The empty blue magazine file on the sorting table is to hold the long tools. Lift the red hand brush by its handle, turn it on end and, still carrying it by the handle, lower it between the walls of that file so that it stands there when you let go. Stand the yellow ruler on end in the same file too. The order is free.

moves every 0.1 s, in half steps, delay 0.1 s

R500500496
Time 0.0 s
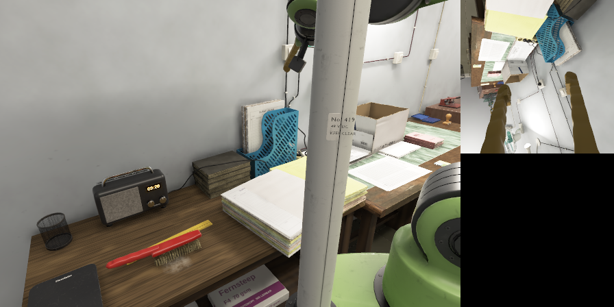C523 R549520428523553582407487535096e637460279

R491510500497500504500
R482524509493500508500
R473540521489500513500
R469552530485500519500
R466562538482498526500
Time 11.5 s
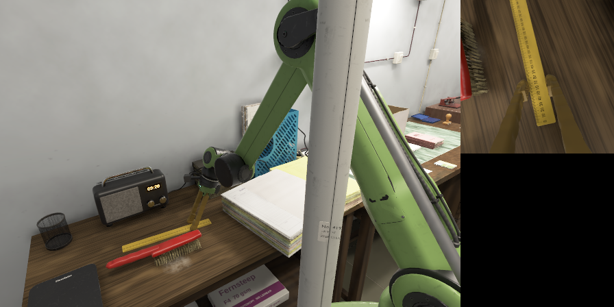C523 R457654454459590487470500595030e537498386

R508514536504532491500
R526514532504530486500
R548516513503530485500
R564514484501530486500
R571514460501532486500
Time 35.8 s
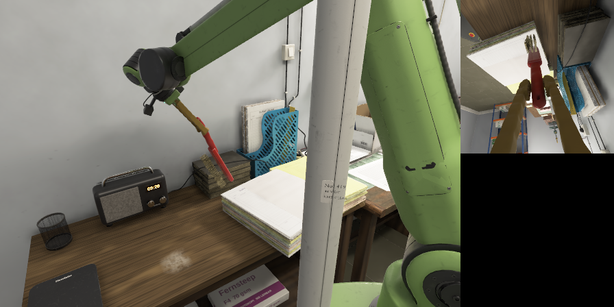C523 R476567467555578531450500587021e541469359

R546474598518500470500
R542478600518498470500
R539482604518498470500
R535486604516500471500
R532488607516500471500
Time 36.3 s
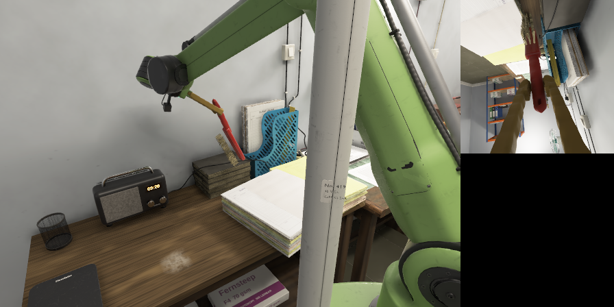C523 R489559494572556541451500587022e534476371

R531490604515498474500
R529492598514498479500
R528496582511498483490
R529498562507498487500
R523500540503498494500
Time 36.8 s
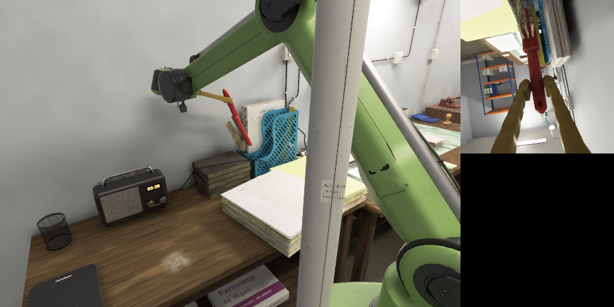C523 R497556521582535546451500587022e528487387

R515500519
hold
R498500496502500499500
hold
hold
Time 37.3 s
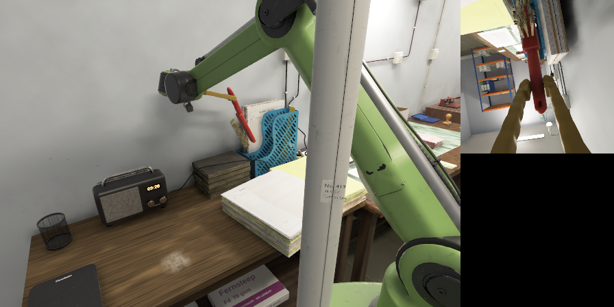C523 R501556527582532547451500587021e528489390

R499500498
hold
R499500498501500497500
hold
hold
hold
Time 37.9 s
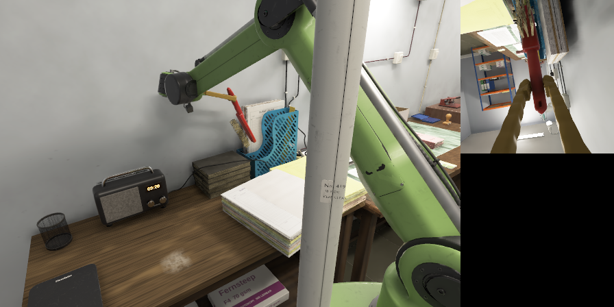C523 R501556527583531547451500587021e528489390

hold
hold
R498498496
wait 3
R514502506
R533504514
R553510526500500500500
R564518534499500503500
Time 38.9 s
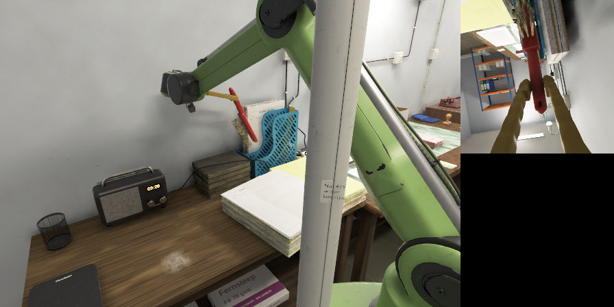C523 R504556529583531547451500587021e530489391

R575526542496500509500
R583530544491500514500
R585534545490500519500
R584538546489498522500
R582544543487498523500
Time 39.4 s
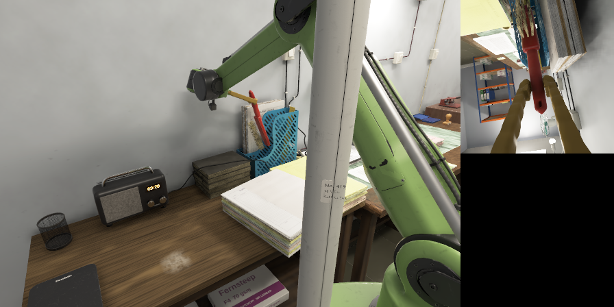C523 R528565542578545544451500587021e542486396

R578548540487500523500
R573558538487500523500
R564566534490500519500
R544572524493500513500
R523574513497500506500
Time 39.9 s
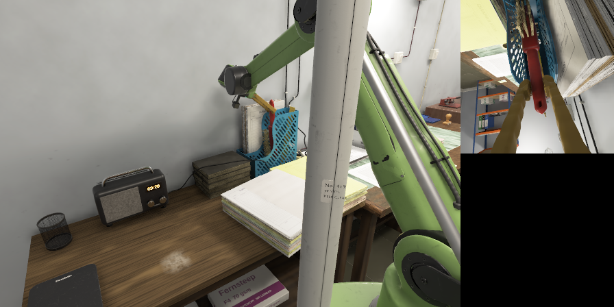C523 R546579552567564538451500587021e550488401

R509562504
R502544499
R498522496
R498506496
hold
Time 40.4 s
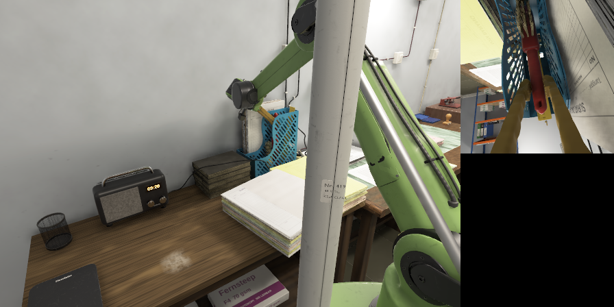C523 R550594554565566537451500587021e550492407

hold
hold
R499502498
R497508499
R497510499
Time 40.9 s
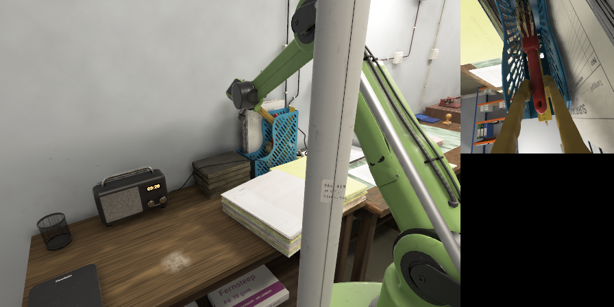C523 R550595554565566537451500587021e550492407

R498510496
R498508496
R499508498
R499510498
R499500498
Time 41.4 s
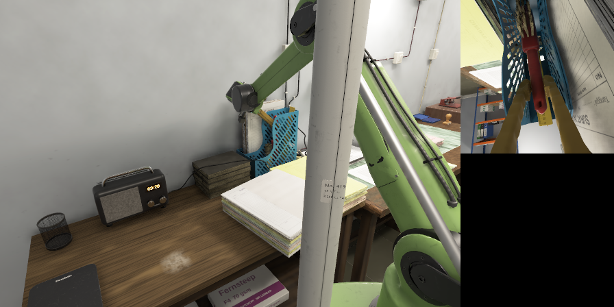C523 R550596554565566537451500587021e550493408

hold
hold
hold
hold
hold
R508500502497500504500
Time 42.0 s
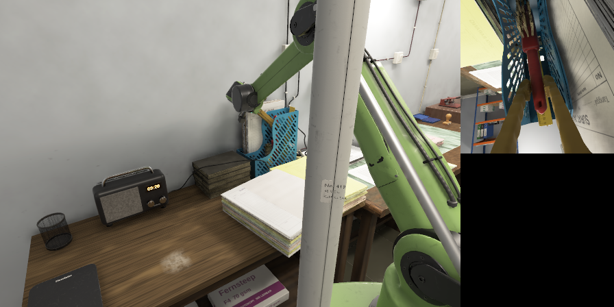C523 R550596554565566537451500587021e550493408

R521500509496500509500
R532500517494500510500
R538502520494500510500
R541502521495500512500
R541504521495498512500
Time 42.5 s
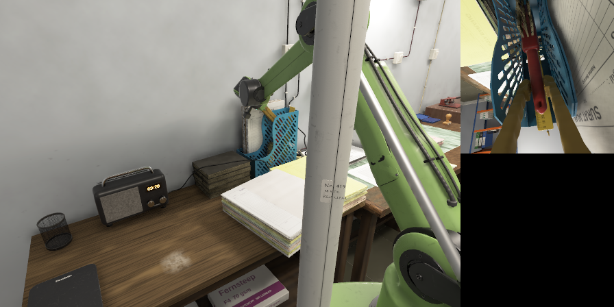C523 R556597557560573534451500587021e554493409

R533506519496498509500
R524506512497500506500
R513504507
hold
hold
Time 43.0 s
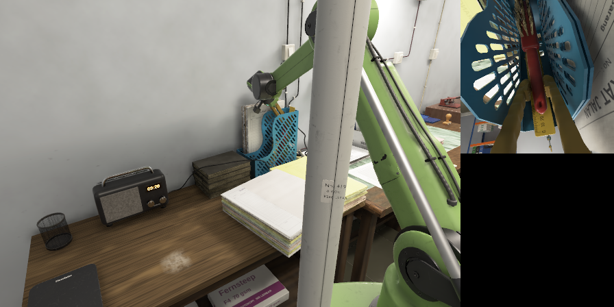C523 R564598562553579530451500587021e559494411

hold
R499500498500500500500
hold
hold
hold
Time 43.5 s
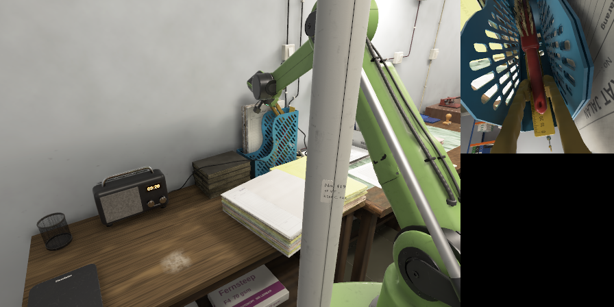C523 R564598562553579530451499587021e559494411

hold
hold
hold
hold
R501500497500500500512
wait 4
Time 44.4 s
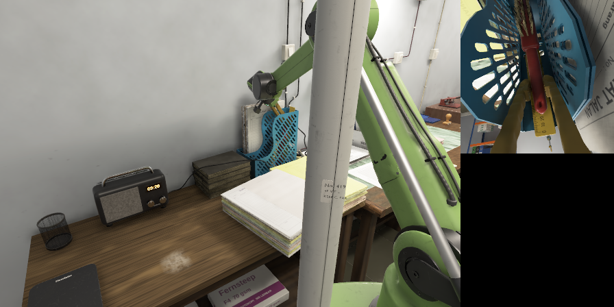C523 R564598562553579530451499587021e559494411

hold
hold
hold
hold
R493492495
R481478490
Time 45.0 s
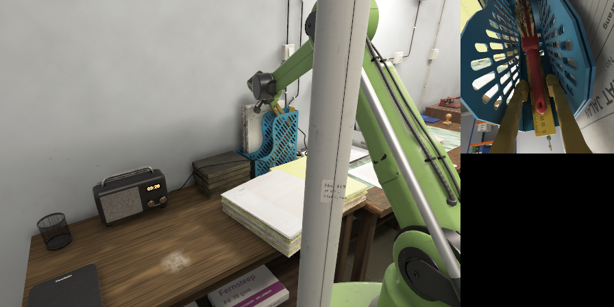C523 R564597562553579530451500587033e559494411

R470462482
R463448477
R455436472
R452428469
R449424468
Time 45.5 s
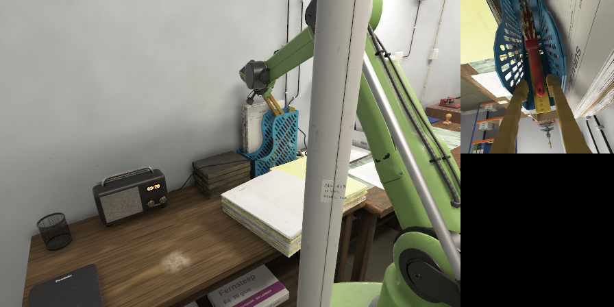C523 R555584556553579530451500587033e557489405

R449426468500500500517
R450428470
R454436473500500500527
R463446477
R472458481
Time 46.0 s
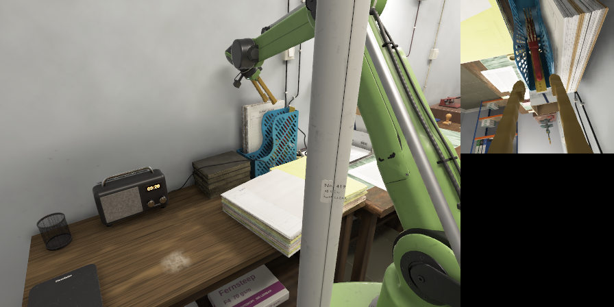C523 R542565549553579530451500587048e554483397

R482474487
hold
hold
hold
hold
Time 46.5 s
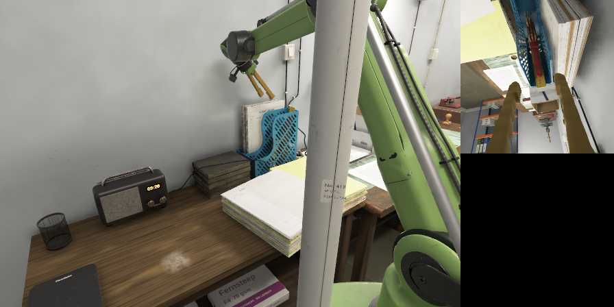C523 R539560547553579530451500587060e554481394

hold
hold
hold
hold
hold
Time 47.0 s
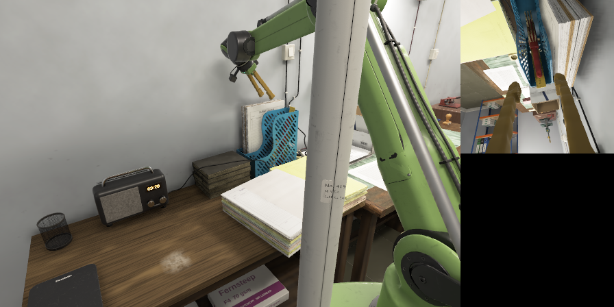C523 R539560547553579530451500587060e554481394

hold
hold
hold
hold
hold
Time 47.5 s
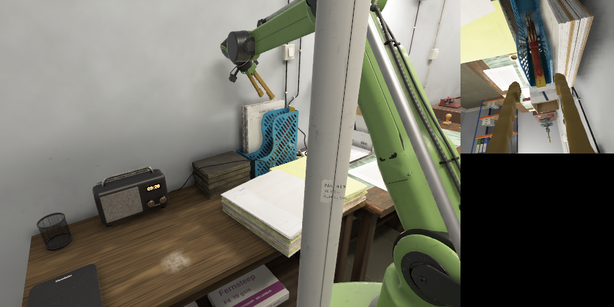C523 R539560547553579530451500587060e554481394

done
